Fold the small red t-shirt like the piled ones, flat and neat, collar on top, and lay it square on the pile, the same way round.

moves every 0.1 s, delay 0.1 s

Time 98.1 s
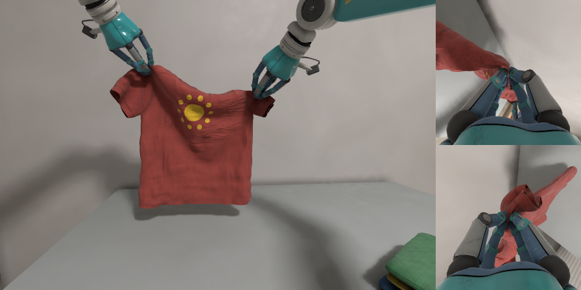C509 R529485388463562569437537432002t500491624i506500627m500506625r491500624e592461294 L454469385531562572454443568001t500506624i507500628m500492625r492500625e412434277 E497508

R499502513506500501500 L500501513506500500500
R500502511507500500500 L500502512506500501500
R499501510507500500500 L500502510506500501500
R499501509507501501500 L499501509507500500500
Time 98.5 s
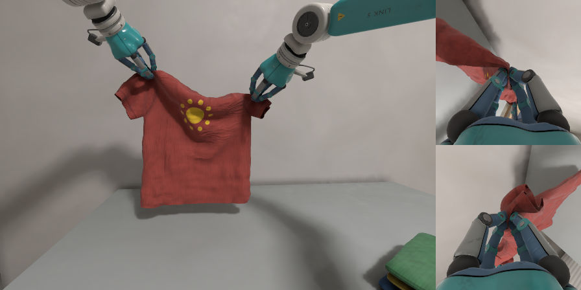C509 R529486394462556574437543435002t500491624i506500627m500506625r491500624e590464295 L454470391530555578455437563001t500506624i507500628m500492625r492500625e414438280 E497508

R500502508506501501500 L499501507506500500500
R500501504504500500500 L500501504504500500500
hold
hold
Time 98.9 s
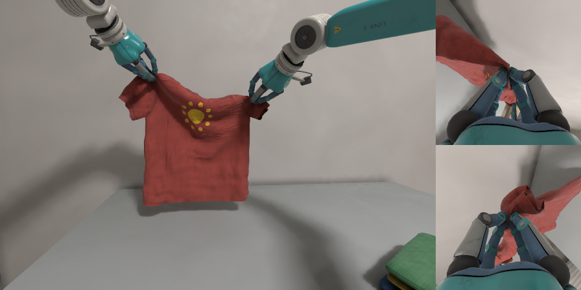C509 R528487397462550578436547439002t500491624i506500627m500506625r491500624e589466296 L453471394530550581454433558001t500506624i507500628m500492625r492500625e414440282 E497508

hold
R500498499
hold
hold
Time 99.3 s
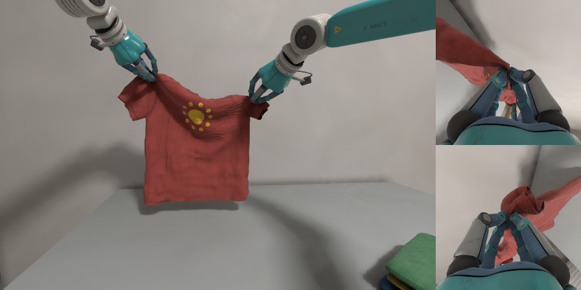C509 R529487397462550578436547439002t500491624i506500627m500506625r491500624e589466296 L453471394530550581454433558001t500506624i507500628m500492625r492500625e415440282 E497508

R500498499
hold
hold
hold
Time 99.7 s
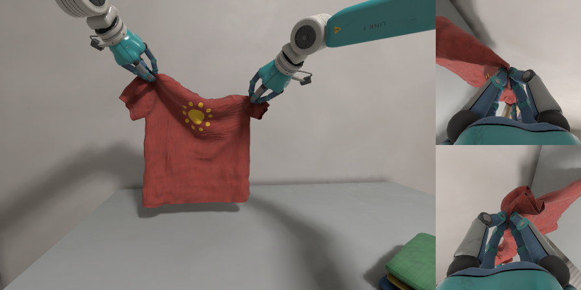C509 R529487397462550578436547439002t500491624i506500627m500506625r491500624e589466296 L453471394530550581454433558001t500506624i507500628m500492625r492500625e415440282 E497508

E502506
E505526
E509551
E512566
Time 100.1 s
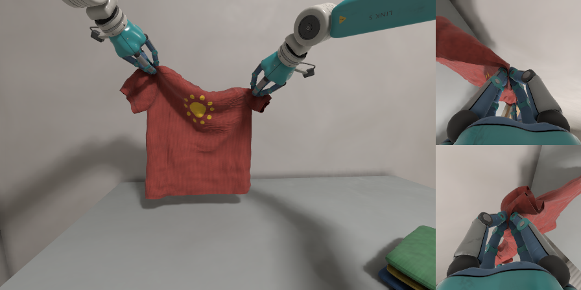C512 R530486396463550578436547440002t500491624i506500627m500506625r491500624e590465295 L455470394531550581455433559001t500506624i507500628m500492625r492500625e415439282 E498511

E510559
hold
hold
hold
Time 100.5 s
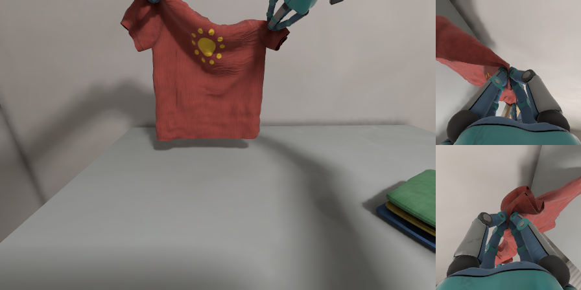C525 R537480395466550580433547442002t500491624i506500627m500506625r491500624e592459291 L462465395534550580457433560001t500506624i507500628m500492625r492500625e417434285 E500524

hold
hold
hold
hold
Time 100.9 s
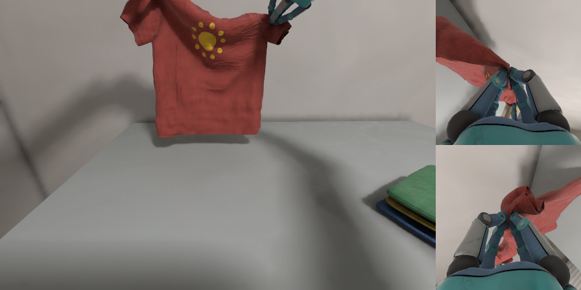C526 R537480395466550580433547442002t500491624i506500627m500506625r491500624e592459291 L462464396534550580457433560001t500506624i507500628m500492625r492500625e417433285 E500525

R502506499500500500500 L502506499
R505514499 L505514498499500500500
R507518499499500500500 L507517498
R506517498 L506515498
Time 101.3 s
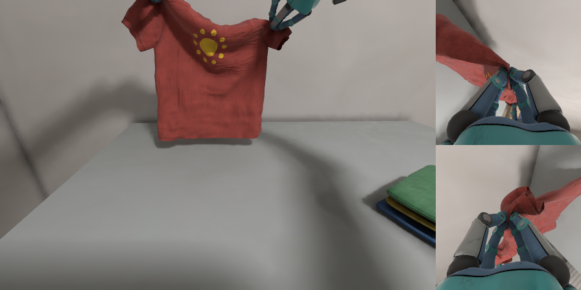C526 R538484395466551579433547442002t500491624i506500627m500506625r491500624e593461291 L463469395534550579457433561001t500506624i507500628m500492625r492500625e418434286 E500525

R504514497 L503515498500500500500
R503513497499500500500 L502514497499500500500
R502513495498500500500 L501513494498500500500
R500512491497500500500 L501511491497500500500
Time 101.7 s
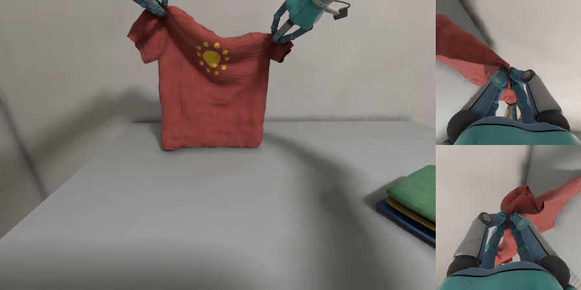C526 R540492394466552578433546441002t500491624i506500627m500506625r491500624e595464291 L465476395534551579457434562001t500506624i507500628m500492625r492500625e419435287 E500525

R500510486496500500500 L500509486497500500500
R500509482496500500500 L500509481496500500500
R501510480496500500500 L500509478496500500500
R501511480496500500500e513497493 L500510478496500500500
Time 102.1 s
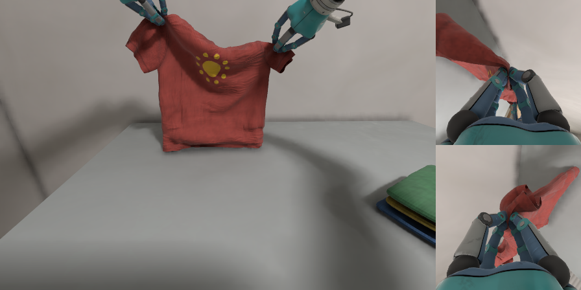C526 R540497388466556575433542439002t500491624i506500627m500506625r491500624e599465290 L465481389534556576457438565001t500506624i507500628m500492625r492500625e419432285 E500525

R500512479495500500500 L500511477495500500500
R499512478495500500500 L499512476495500500500
R500514476494500500500 L500513475494500500500
R501514475494500500500 L501514474494500500500
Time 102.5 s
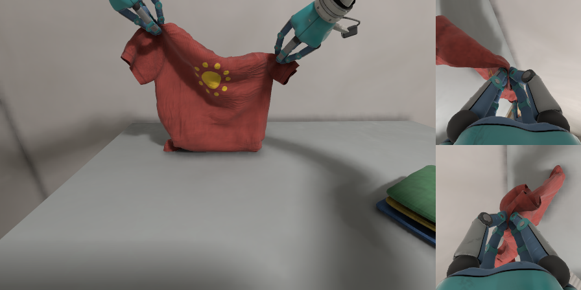C526 R540503379466562571433538436002t500491624i506500627m500506625r491500624e604464287 L465487379534561572457442569001t500506624i507500628m500492625r492500625e419426281 E500525

R501514474494500500500 L500515473494501500500
R500515473494500500500 L500515471494501500500
R500515473494500500500 L500516471494500500500
R500516473494500500500 L501515472494500500500
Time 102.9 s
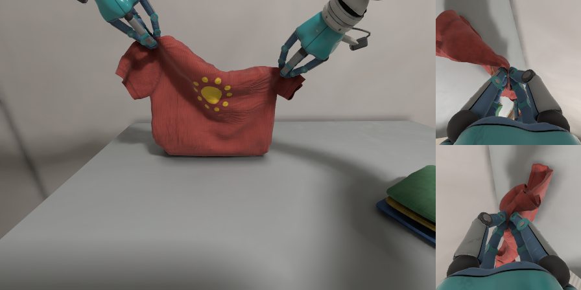C526 R540510368466568566433532433002t500491624i506500627m500506625r491500624e609465285 L465495367535567566458449575001t500506624i507500628m500492625r492500625e419421278 E500525

R501516473493500501500e508501495 L501516472494500500500
R500516473493500501500e509500496 L500516472494500500500
R500515474493500500500 L500517472493500500500e496497497
R500517474493500500500 L500517472493500500500e492500499
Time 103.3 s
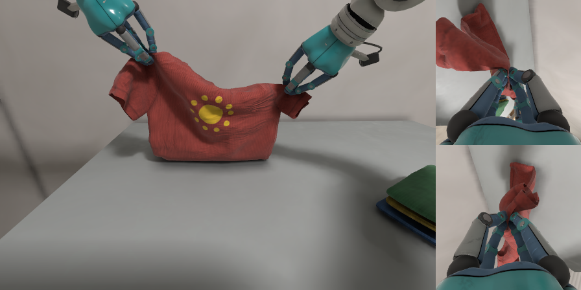C526 R540518357466573559433525430002t500491624i506500627m500506625r491500624e613466282 L465502356535573560457456579001t500506624i507500628m500492625r492500625e421418275 E500525

R500518474493500500500 L500518472493500500500e492501499
R500517474493500500500 L500519470493500500500e484505501
R500517473494500500500 L501519469493500500500m500540461e471513504
R499517474494500500500 L500519471493500500500e468518505
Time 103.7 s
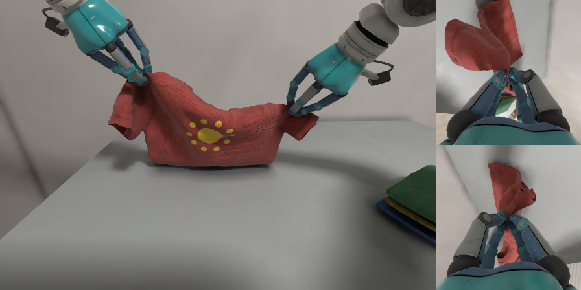C526 R540526346466579551433518428002t500491624i506500627m500506625r491500624e616468280 L465511344534578552458463583001t500506624i507500628m500492625r492500625e416418274 E500525

R500518474493500500500 L500519471494500500500e470520505
R501517475493500500500 L501517473494500500500e475519505
R500510484 L500510483
R500502494 L500503493
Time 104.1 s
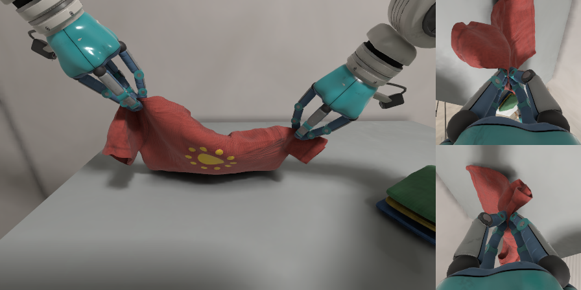C526 R540533336466583545433512427002t500491624i506500627m500506625r491500624e618470278 L465518333534582545457470585001t500506624i507500628m500492625r492500625e403426276 E500525

R500499499
hold
hold
E500502
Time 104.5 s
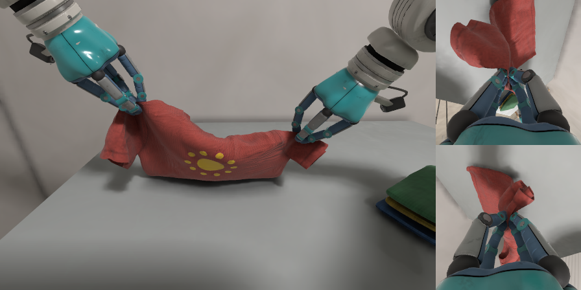C526 R540534335466583544433511427002t500491624i506500627m500506625r491500624e618471278 L465520332534583545457471586001t500506624i507500628m500492625r492500625e402428277 E500525

E500517
E500543
E500570
E500583
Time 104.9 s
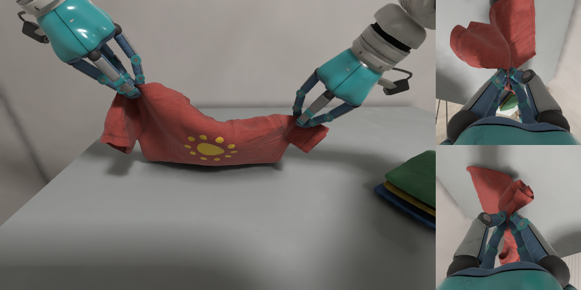C529 R540533335466583544433511427002t500491624i506500627m500506625r491500624e618469279 L465518332534583545457471586001t500506624i507500628m500492625r492500625e402426277 E500529

E500573
E500547
hold
hold
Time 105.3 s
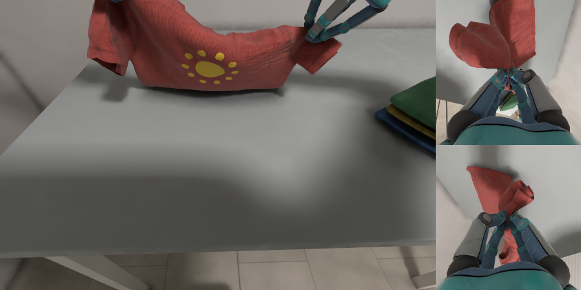C548 R540526338466583544433511426002t500491624i506500627m500506625r491500624e618462281 L465511334534583545457471586001t500506624i507500628m500492625r492500625e402419279 E500547

hold
hold
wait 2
R500507490499500499500 L500508489499499503500e494510504
R500515482499501498500 L501516480499499507500e494515508
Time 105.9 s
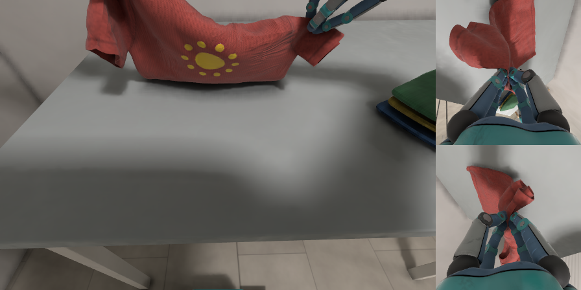C549 R540525338466583544433511426002t500491624i506500627m500506625r491500624e618462281 L465511335534583545457471586001t500506624i507500628m500492625r492500625e402419279 E500548

R500519479499501497500 L501519477500498509500e500512509
R500518479499501497500 L501518477500498509500e509509510
R500518480498501497500 L501518477499498509500e513507510
R499517481498501498500 L501518477499498509500e515508511
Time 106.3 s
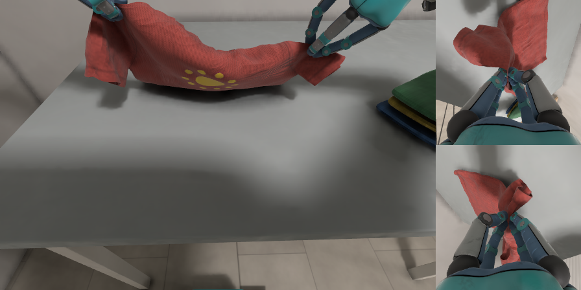C549 R540533330470585543433513427002t500491624i506500627m500506625r491500624e619465281 L464519326523586545459467585001t500506624i507500628m500492625r492500625e402424283 E500548

R500516482499502497500 L501518478499498508500e513513512
R500515482499502497500 L501518479499498508500e510517513
R500515483 L501518479499498507500
R500515484498500500500 L501517479499498506500
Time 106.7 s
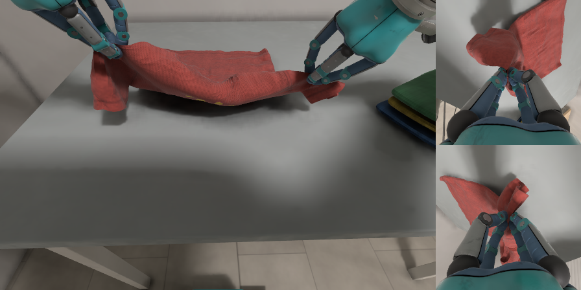C549 R540540324474587542432514428002t500491624i506500627m500506625r491500624e618470282 L464526318512589544460464584001t500506624i507500628m500492625r492500625e407429288 E500548

R501514484 L501516480498498505500
R500513485498500500500 L501516481498498505500e511518510
R500513486498500500500 L500517481498498505500e508523510
R500511488 L500516483498498505500e509521509
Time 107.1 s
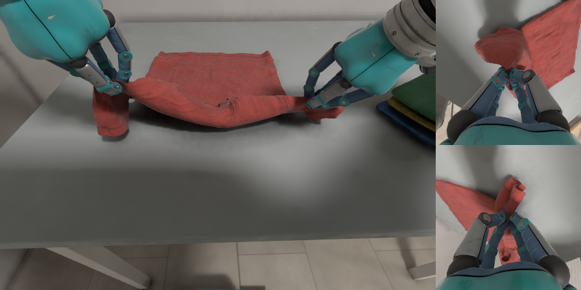C549 R540548316474588540431512428002t500491624i506500627m500506625r491500624e619476280 L465535308501591542461462584001t500506624i507500628m500492625r492500625e413436293 E500548

R500506492499500500500 L500509489e508511505
R500501496 Le502503502
hold
hold
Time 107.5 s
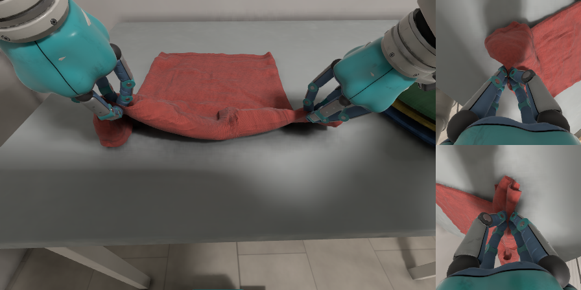C549 R539551313474588539431511428002t500491624i506500627m500506625r491500624e619478280 L464540304497591541461461584001t500506624i507500628m500492625r492500625e415442295 E500548

hold
hold
hold
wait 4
R490497499 L491497499
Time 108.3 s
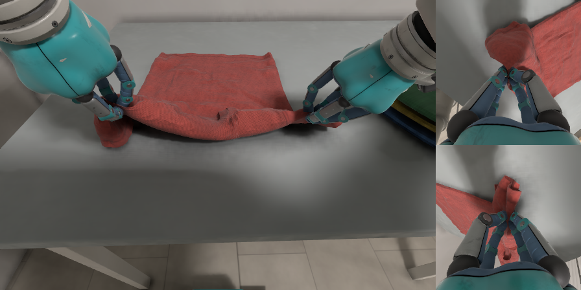C549 R540551313474588539431511428002t500491624i506500627m500506625r491500624e619478280 L464540304497591541461461584001t500506624i507500628m500492625r492500625e415442295 E500548

R481496499 L481496499
R478496499e482503513 L478497498
R481496498 L481497498
R485497498 L485497498e479504494
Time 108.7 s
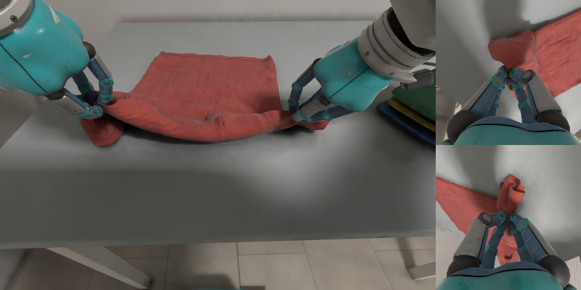C549 R532550313474588539431511428002t500491624i506500627m500506625r491500624e614479283 L457539304497591541461461584001t500506624i507500628m500492625r492500625e409441293 E500548

R487498498500500500500 L488498498e480507495
R490498498 L491499497
R494499498 L494498497
R499500497499500500500 L498500497499500500500
